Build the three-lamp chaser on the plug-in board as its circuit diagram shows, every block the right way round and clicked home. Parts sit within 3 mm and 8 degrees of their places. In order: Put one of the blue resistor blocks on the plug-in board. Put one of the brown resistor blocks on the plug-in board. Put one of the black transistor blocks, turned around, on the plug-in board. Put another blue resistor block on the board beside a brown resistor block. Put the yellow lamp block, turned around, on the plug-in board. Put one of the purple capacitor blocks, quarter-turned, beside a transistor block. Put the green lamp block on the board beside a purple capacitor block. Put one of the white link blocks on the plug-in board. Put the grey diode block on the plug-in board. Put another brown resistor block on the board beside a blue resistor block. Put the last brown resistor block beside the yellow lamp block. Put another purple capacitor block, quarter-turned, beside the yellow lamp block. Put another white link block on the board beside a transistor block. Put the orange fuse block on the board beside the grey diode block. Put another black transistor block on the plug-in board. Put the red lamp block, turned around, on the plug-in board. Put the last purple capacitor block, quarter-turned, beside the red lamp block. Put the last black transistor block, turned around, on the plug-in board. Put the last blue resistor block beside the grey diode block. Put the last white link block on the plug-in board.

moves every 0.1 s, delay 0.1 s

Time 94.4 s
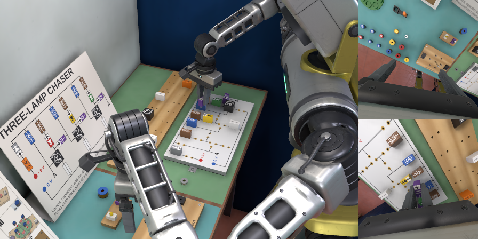C540 R522719533500600500422500562015e581631558 L476678388500600500512500599110e508648329

R523510495500482500500
R511517498500491499500
R503520500
R500514500500500500500
hold
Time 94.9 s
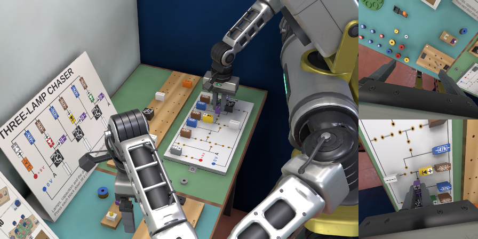C540 R533726530501600500407501536015e583627558 L476678388500600500512500599110e508648329

R500500500
hold
hold
R500502500
R499505500
R499509500
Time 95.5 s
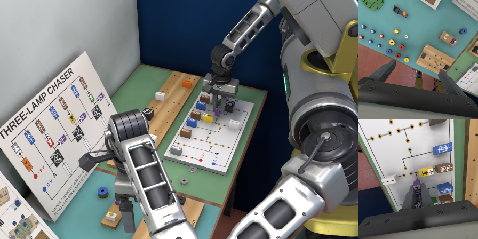C540 R533727530500600500407500536015e583628558 L476678388500600500512500599110e508648329

R500511500
R500511500
R500510500
R500507500
hold
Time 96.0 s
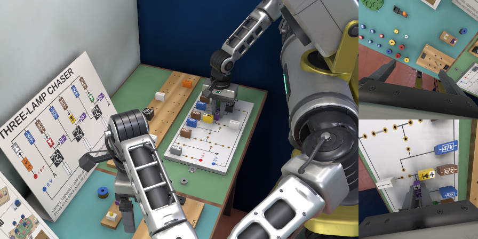C540 R533731530500600500407500536015e582632558 L476678388500600500512500599110e508648329

R500503500
R500500500
R500499500
hold
hold
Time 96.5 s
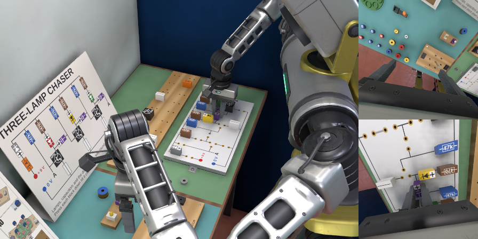C540 R533731530500600500407500536015e582631558 L476678388500600500512500599110e508648329

R500499500500500500515
hold
hold
hold
R500499500
R500490500
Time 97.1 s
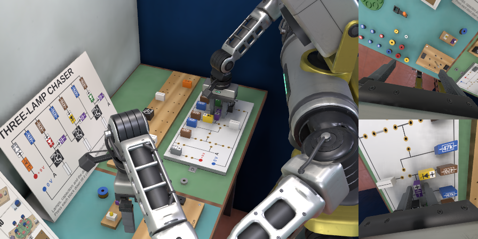C540 R533731530500600500407500536030e582631558 L476678388500600500512500599110e508648329

R499481501500501500500
R493482504500506500500
R484489508500514500500
R471496514500525500500
R459499521500536500500
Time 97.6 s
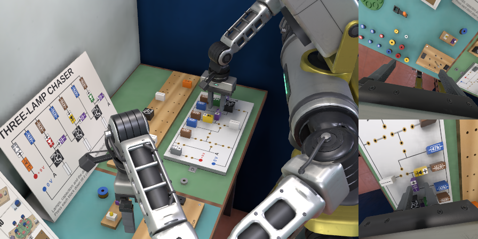C540 R528724533500600500413500549030e582630558 L476678388500600500512500599110e508648329

R449500526500545500500
R443500529500550500500
R440500530500553500500e466545488
R441500529500552500500
R447500526501547500500
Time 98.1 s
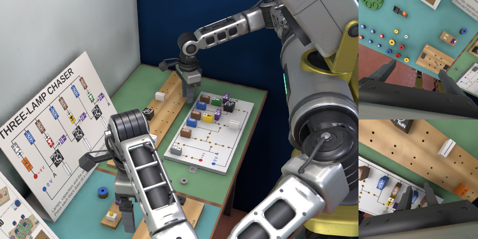C540 R500724548501600499482501598030e567653554 L476678388500600500512500599110e508649329

R456501522501539500500
R468502517501528501500
R480503511501517501500
R491503506502508501500
R497501502
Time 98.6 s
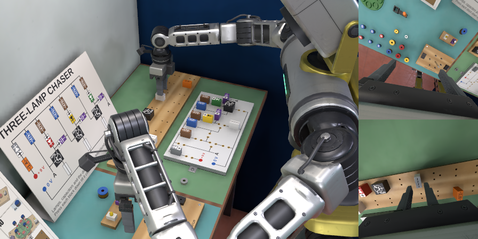C540 R483725557500600499535501593030e553660547 L476678388500600500512500599110e508648329

R500500501501500500500
hold
hold
R499510500
R499519500
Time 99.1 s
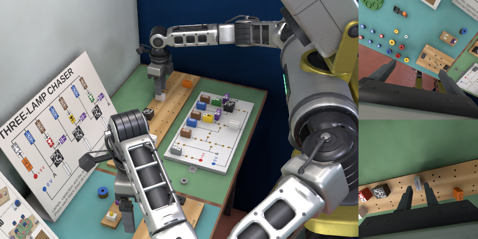C540 R482726557500600500536500593030e553660547 L476678388500600500512500599110e508648329

R500519500
R500511500
hold
R500501500
hold
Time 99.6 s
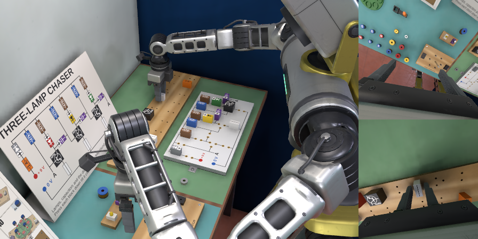C540 R482732557500600500536500593030e552662545 L476678388500600500512500599110e508649329

R500500500500500500470
hold
hold
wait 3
R500493500
R500486500
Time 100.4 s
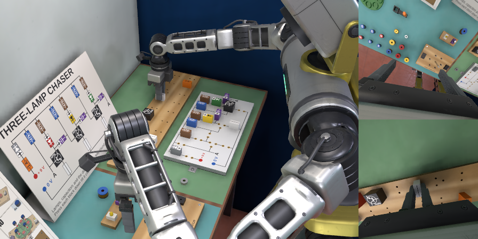C540 R482731557500600500536500593015e552662546 L476678388500600500512500599110e508649329

R500479501
R501477500
R507477498
R516482496
R528490495
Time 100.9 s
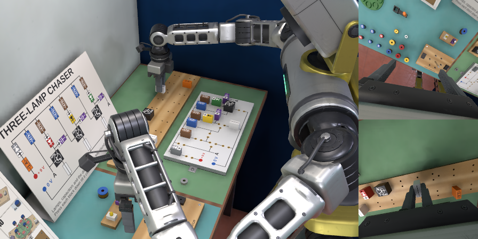C540 R483721557500600500536500593015e555659548 L476678388500600500512500599110e508648329

R539497493
R548500490
R554500488
R557500487
R558500487
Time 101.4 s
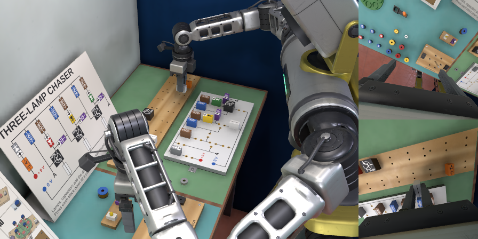C540 R507719551500600501536499593015e578640558 L476678388500600500512500599110e508649329

R558500487
R558500487e512435496
R558500487e510445492
R556500488
R550500490
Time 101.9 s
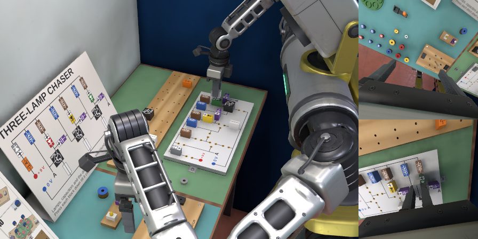C540 R538719544500600500536500593015e585608556 L476678388500600500512500599110e508648329

R542501492
R530505494
R519510496
R509516498
R503519499
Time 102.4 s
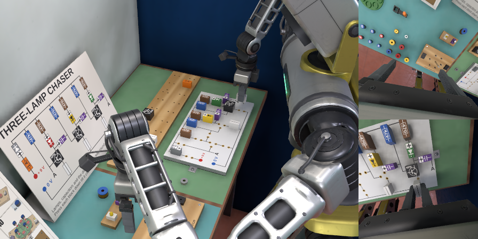C540 R554721540500600500536500593015e586602554 L476678388500600500512500599110e508648329

R500514500
hold
hold
hold
R500502501
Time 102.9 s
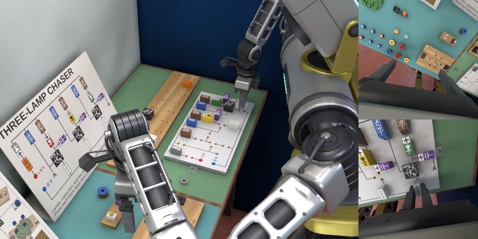C540 R555726540500600500536500593015e586608555 L476678388500600500512500599110e508648329

R500505501
R500509500
R500510500
R500511500
R500510500
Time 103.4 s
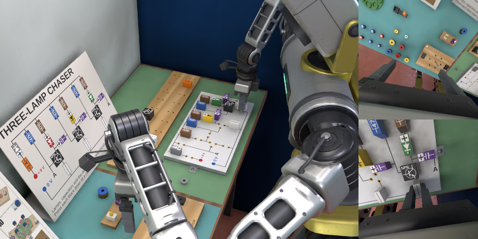C540 R555730540500600500536500593015e586612556 L476678388500600500512500599110e508648329

R500507500
hold
R499502500
R499500500
hold
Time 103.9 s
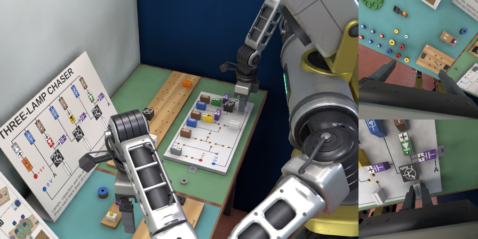C540 R555731540500600500536500593015e585613557 L476678388500600500512500599110e508648329

hold
R499499500500500500515
hold
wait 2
R501499500
R501490500
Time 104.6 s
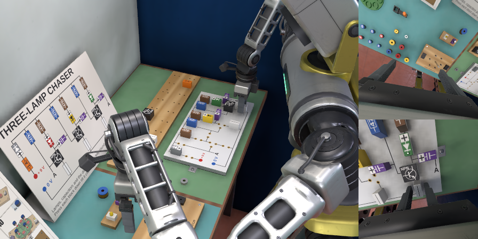C540 R555731540500600500536500593030e585613557 L476678388500600500512500599110e508648329

R499481501
R494482505
R488489509
R478496517
R469499523
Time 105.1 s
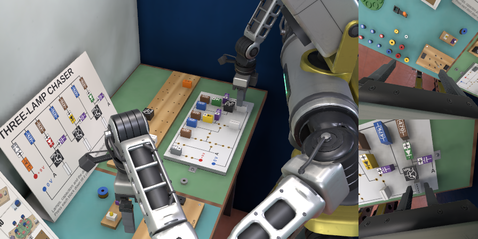C540 R552724543500600500536500593030e585607555 L476678388500600500512500599110e508648329

R462500528
R457500532
R455500534
R454500535
R454500535
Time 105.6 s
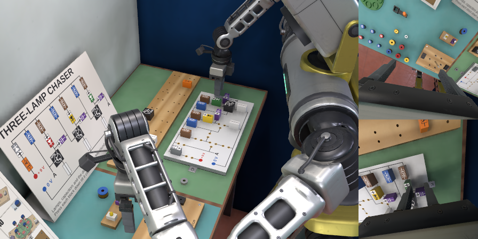C540 R533724557501600500536500593030e584618558 L476678388500600500512500599110e508648329

R455500534
R460500531
R467500526
R477502518
R485504511
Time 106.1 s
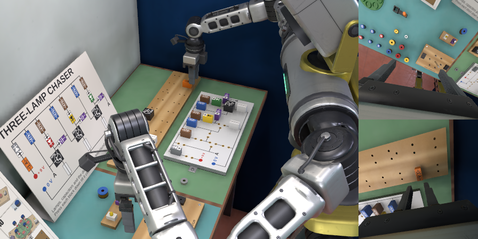C540 R510724575500600499536501593030e574646556 L476678388500600500512500599110e508648329

R493503506
hold
hold
hold
R499510500
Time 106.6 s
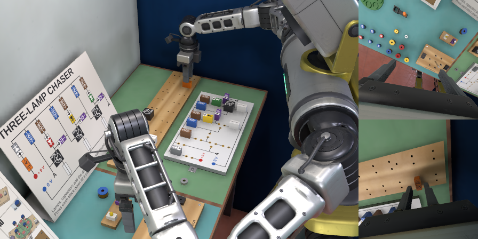C540 R508725577500600500536500593030e573648556 L476678388500600500512500599110e508648329

R499518501
R499518500
R500511501
R500505500
hold
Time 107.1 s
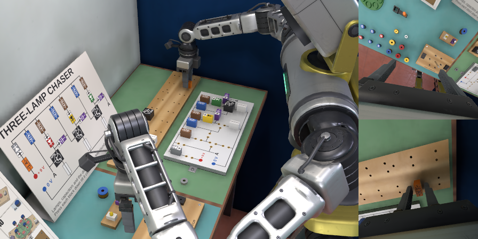C540 R507731577500600500536500593030e571652554 L476678388500600500512500599110e508648329

hold
R500500500500500500470
hold
hold
hold
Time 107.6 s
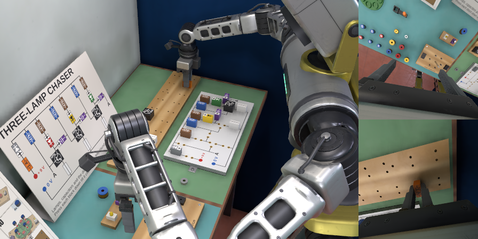C540 R507732577500600500536500593015e571652554 L476678388500600500512500599110e508648329

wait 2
R500493500
R500486500
R500479500
R500476498
R500477492
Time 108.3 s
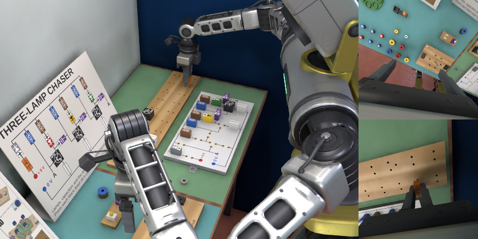C540 R507724577500600500536500593015e573648556 L476678388500600500512500599110e508648329

R501482483
R501490469
R501496457
R501500446
R501500439
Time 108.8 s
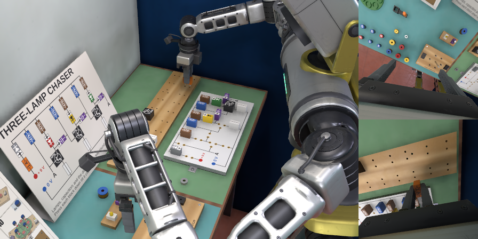C540 R507718559500600501536499593015e576643557 L476678388500600500512500599110e508648329

R501501435
R501501435
R501500436e488517495
R501500436e484522492
R501500436e481530488
